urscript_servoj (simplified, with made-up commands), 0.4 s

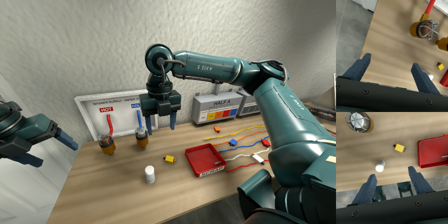R joints 110 43 -86 115 -69 100 -98, 375 -151 215, 1 0 -100, -13 -99 0, 66. L joints 79 44 -56 110 -90 102 -117, 445 154 182, 13 -22 -97, -2 -98 22, 85. Torso joints 358. Base. Head -27 32. Camera 109 -41 458, 76 -38 -53, -45 -89 0
right: servoj([1.9227, 0.7586, -1.5020, 2.0082, -1.2104, 1.7395, -1.7191])
right: rq_move(101)
left: servoj([1.3742, 0.7641, -0.9855, 1.9196, -1.5748, 1.7804, -2.0377])
left: rq_move(58)
set_torso([0.358])
set_base([0.000, 0.000, 0.0000])
set_head([-0.4700, 0.5588])

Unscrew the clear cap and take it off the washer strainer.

right: servoj([1.9080, 0.8697, -1.5134, 2.0293, -1.2400, 1.7529, -1.7856])
left: servoj([1.5797, 0.3682, -1.2696, 1.4227, -1.5958, 1.7883, -2.2646])
set_head([-0.4682, 0.5587])
